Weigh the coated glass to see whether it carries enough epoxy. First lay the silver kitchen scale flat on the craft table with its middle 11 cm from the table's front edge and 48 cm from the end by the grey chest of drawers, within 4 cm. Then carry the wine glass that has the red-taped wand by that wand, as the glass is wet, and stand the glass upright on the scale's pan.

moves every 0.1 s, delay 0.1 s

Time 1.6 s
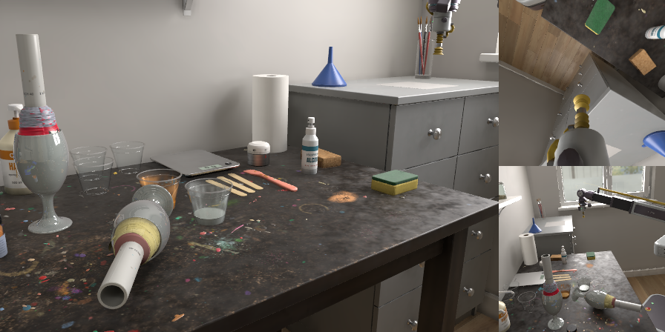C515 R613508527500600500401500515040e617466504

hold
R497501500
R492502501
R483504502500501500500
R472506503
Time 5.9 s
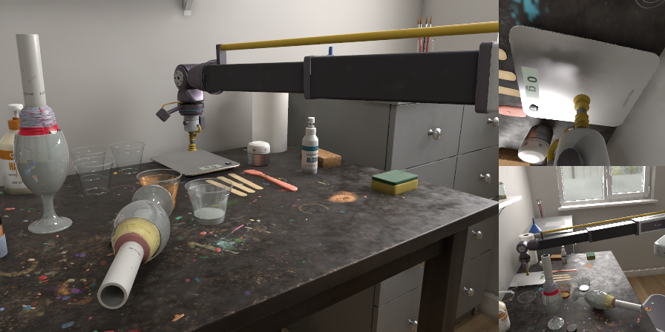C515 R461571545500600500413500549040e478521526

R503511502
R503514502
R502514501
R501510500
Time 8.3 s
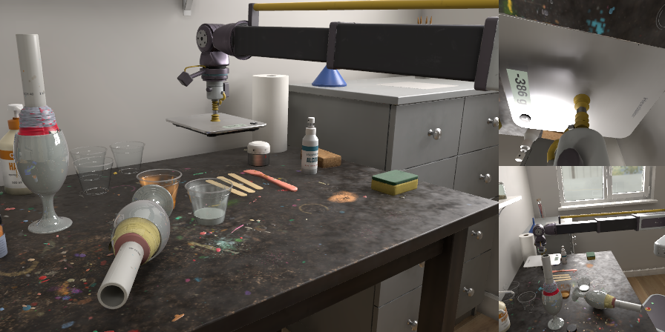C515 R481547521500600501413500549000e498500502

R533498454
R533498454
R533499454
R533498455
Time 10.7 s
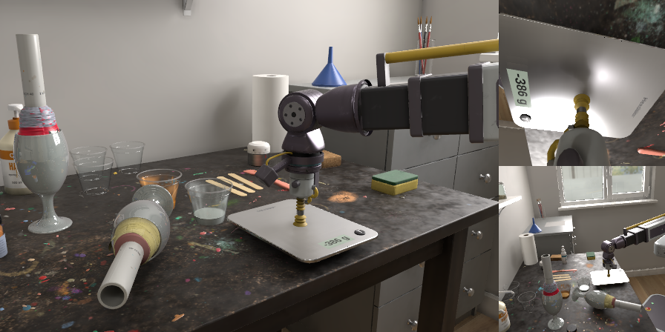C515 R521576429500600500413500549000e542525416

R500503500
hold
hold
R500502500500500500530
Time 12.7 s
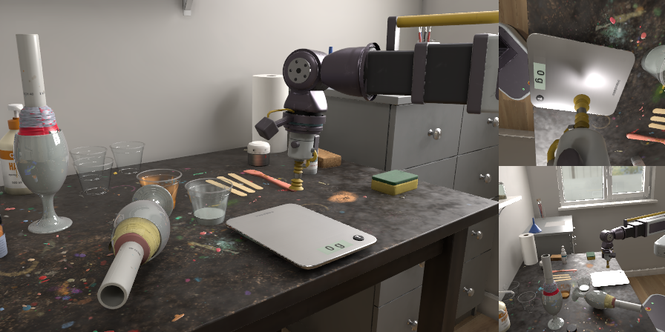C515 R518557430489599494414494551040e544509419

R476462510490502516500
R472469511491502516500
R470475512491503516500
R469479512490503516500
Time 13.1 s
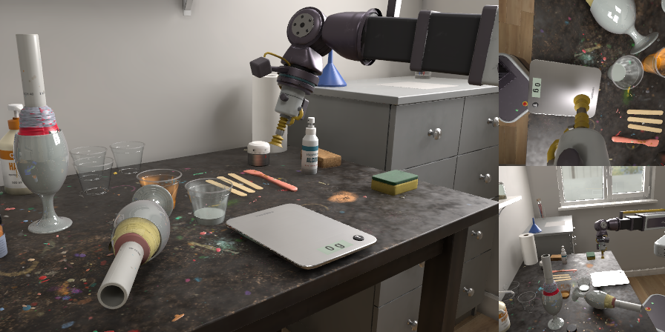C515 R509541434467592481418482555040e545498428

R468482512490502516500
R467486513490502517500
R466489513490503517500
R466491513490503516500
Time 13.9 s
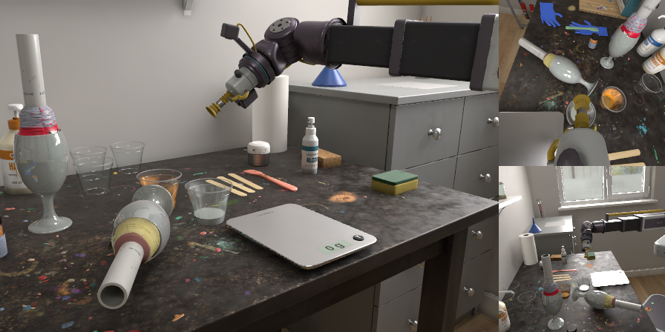C515 R481530444429559463435465568040e534502446

R463492514490502517500
R463492514491502516500
R461491515491502516500
R457491514490503516500
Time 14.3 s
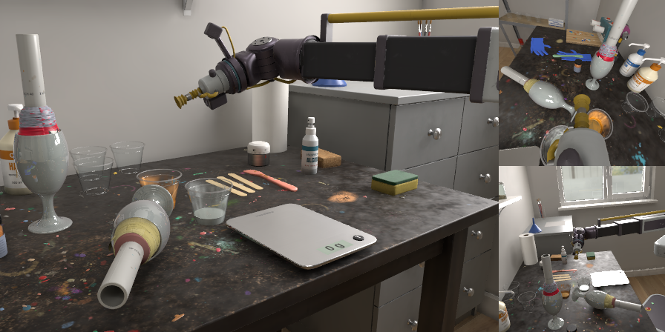C515 R466526450416535459446461575040e525509454

R453492511490503516500
R449493506491502515500
R448494500493502513500
R453495494495502509500
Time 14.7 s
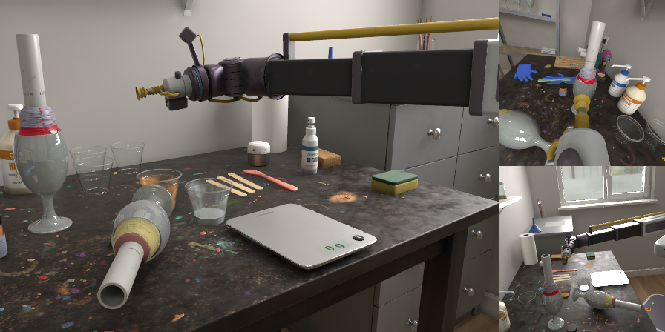C515 R446523455410510458458461582040e509517459

R460497489497501505500
R470499490
R480500492
R490500495
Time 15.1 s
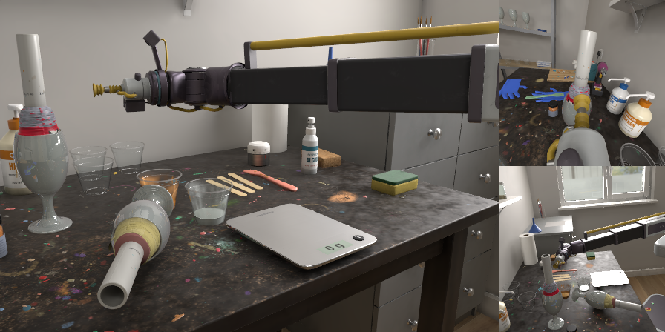C515 R429522452409500460463462585040e493520457

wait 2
R500500500
hold
R500500500500500500460
R497500499
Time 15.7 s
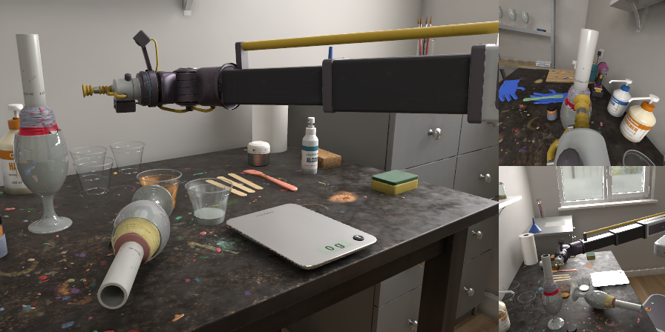C515 R426522450408500460463462585040e491520456

R493500497
R487500494
R482499492
R480499492
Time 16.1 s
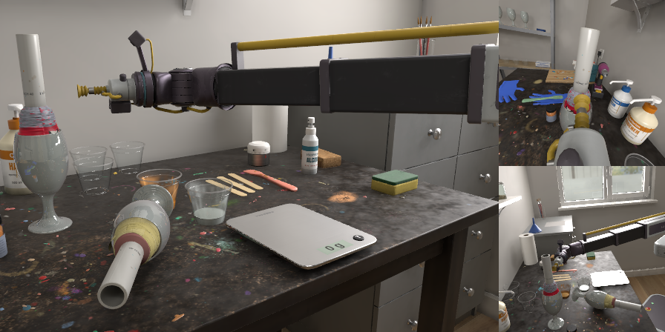C515 R423522449408500460463462585000e488520455

R481500492
R484500493
R487500494
R491500496
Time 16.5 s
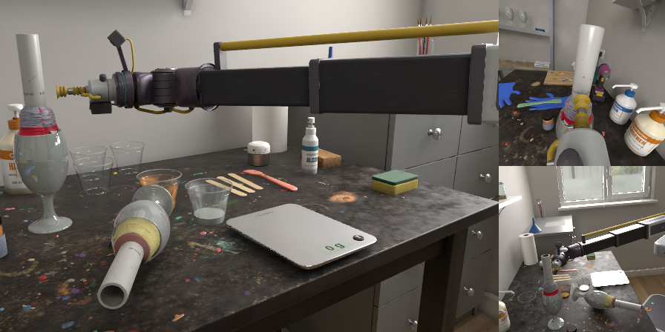C515 R415522446409500460463462585000e480520452

R494500497
R495500498
R496500499
hold
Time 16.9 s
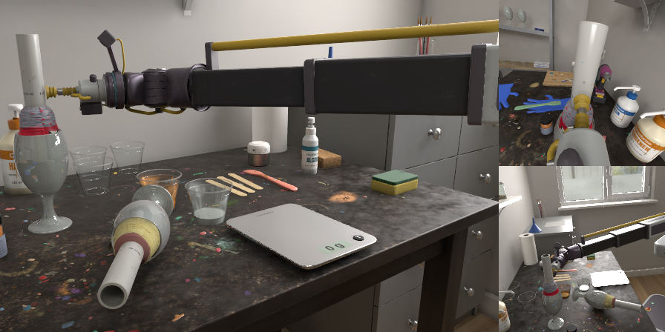C515 R412522444408500460463462585000e477520451

hold
hold
R500495500
R500488500
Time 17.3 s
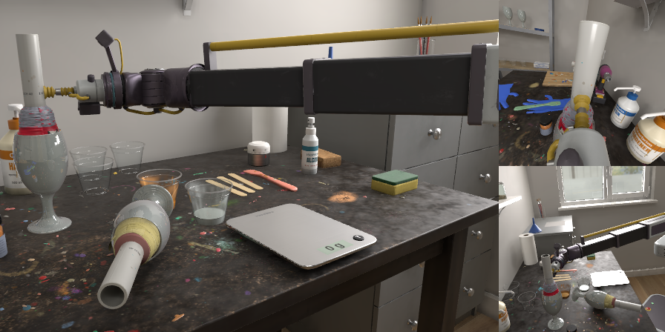C515 R411522444409500460463462585000e477520451

R501475499
R501464499
R503453499
R507448499
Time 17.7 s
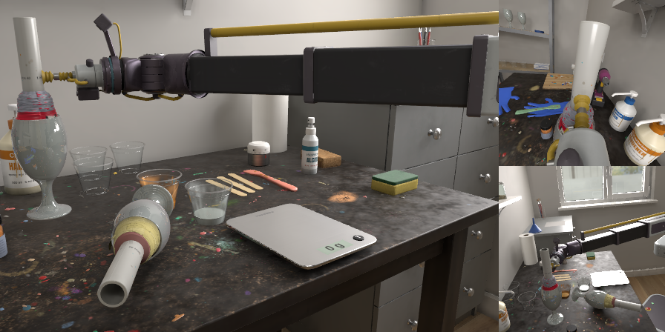C515 R411513444408500460463462585000e477512451

R519448498
R532456497
R544472496500499501500
R552485495
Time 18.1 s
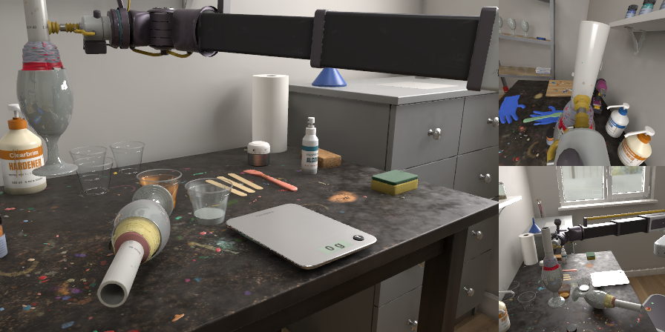C515 R419493444408500460463462585000e484495450

R556493494
R557497493
R556499494
R555500494500499501500
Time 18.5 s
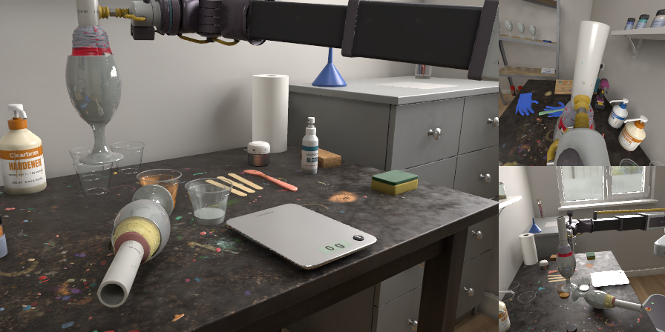C515 R441489441409500459462462584000e506492447

R556499494
R556499494
R556499494500499500500
R556499494
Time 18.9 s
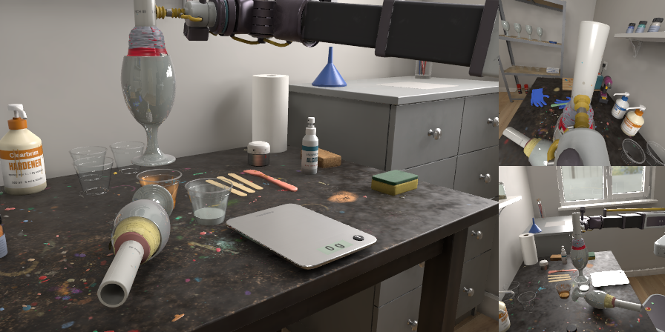C515 R465489439409499458462462584000e528492443

R556499494
R556499494
R556499494500499501500
R556500494
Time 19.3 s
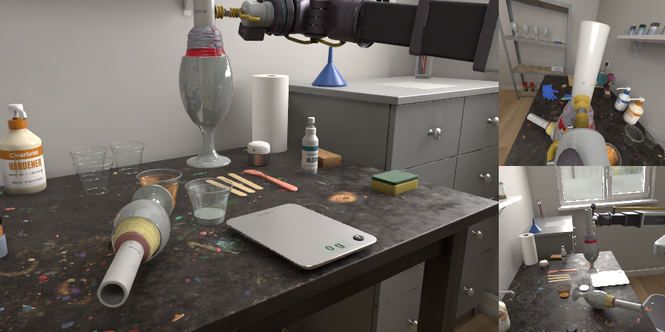C515 R488489436409500458461462584000e550492440

R555502494
R553507494
R547519495
R539532496
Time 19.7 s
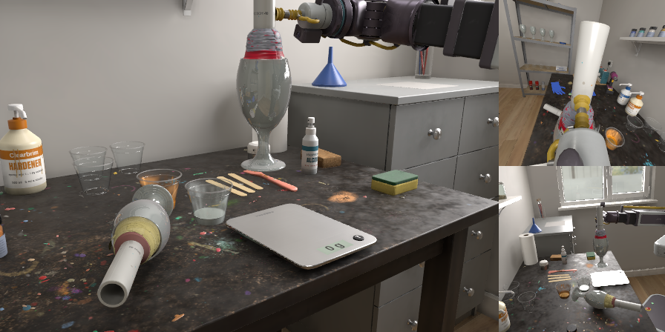C515 R511491434410499457461462583000e571494436

R524541497
R511543498
R503536500
R501527500
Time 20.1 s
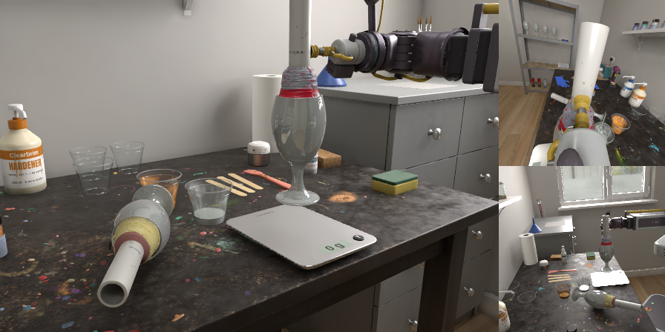C515 R523506433410499457461461583000e581507433

R500518500
R500512500
R500509500
R500507499
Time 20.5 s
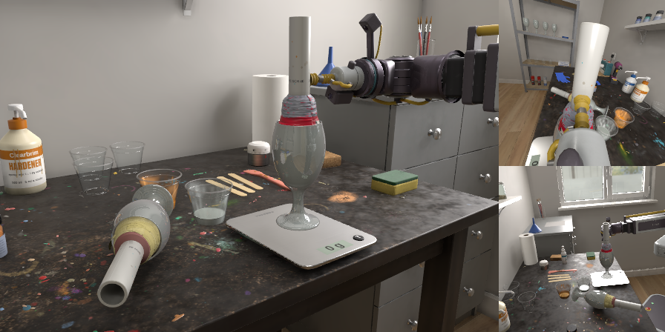C515 R523516433410499457461461583000e581514434

hold
hold
hold
R500501500500500500530
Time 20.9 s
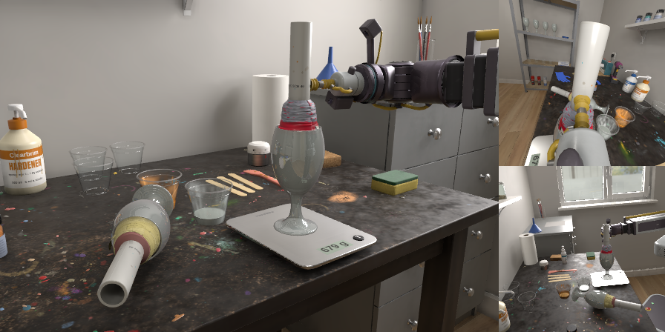C515 R523517433410499457461461584000e581516433

hold
hold
hold
hold
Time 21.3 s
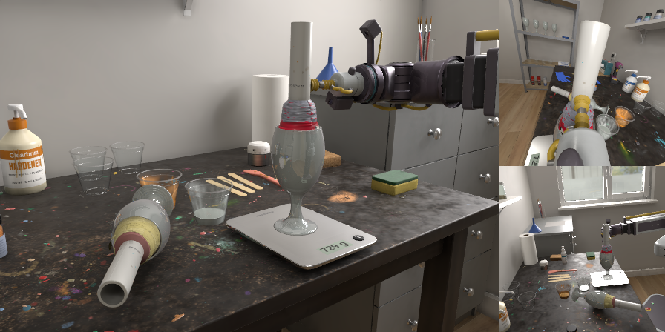C515 R523517433410498457461461584040e581516433

R500500500
hold
hold
R501500501
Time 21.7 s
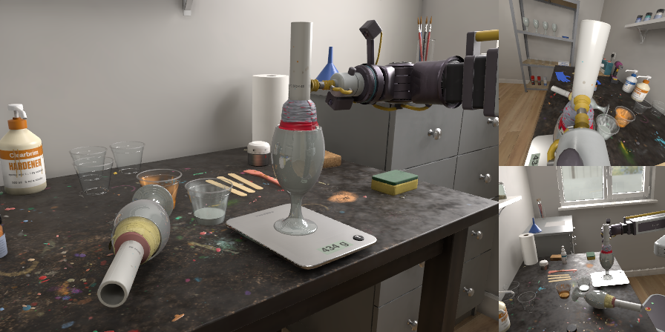C515 R523518433410499457461461583040e581516433

R504500502
R510500505
R517499508
R523496511
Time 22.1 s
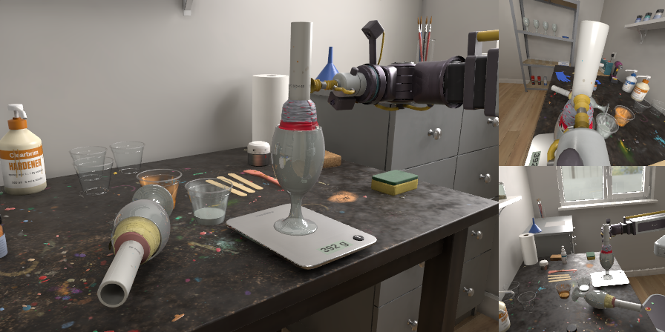C515 R525518434410499457461461583040e583516434

R527492513
R527489513
R524488511
R517490508
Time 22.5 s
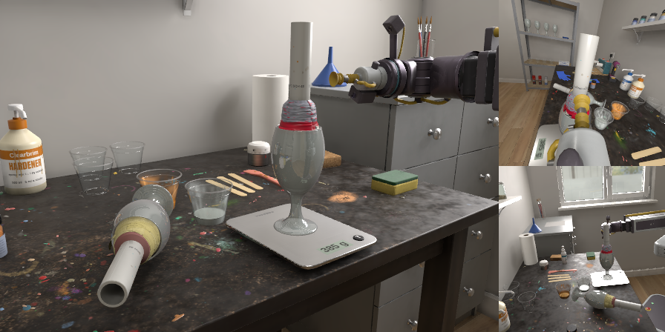C515 R535515439410499457461461584040e592514438

R511492505
R506495503
hold
hold
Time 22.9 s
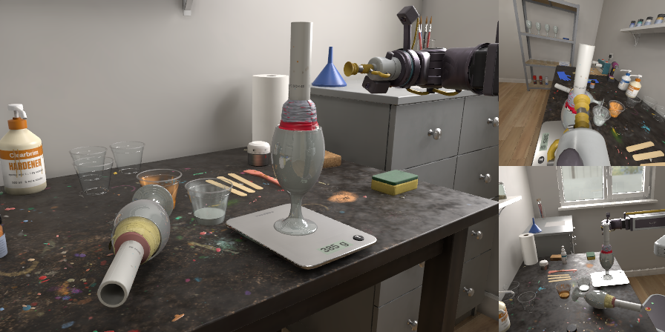C515 R541511441410499457461461584040e596511440

hold
hold
hold
hold
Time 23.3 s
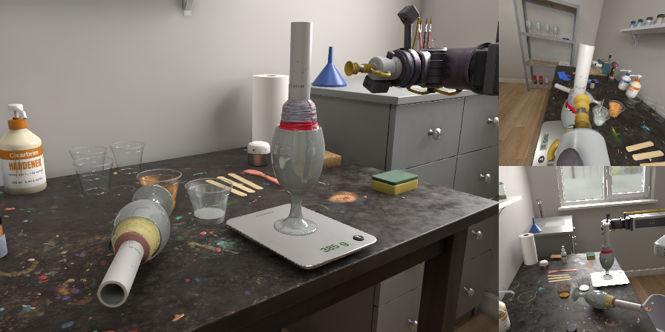C515 R541511441410499457461461584040e596511440

hold
hold
hold
hold
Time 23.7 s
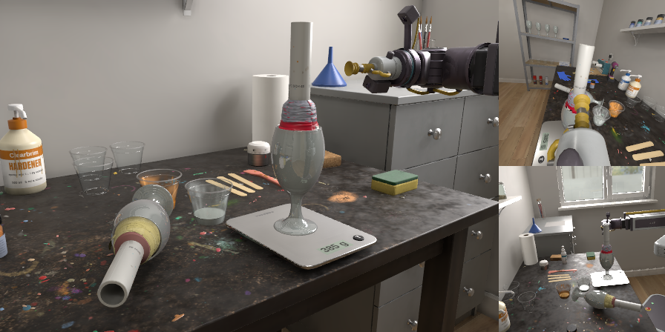C515 R541511441410499457461461584040e596511440

done
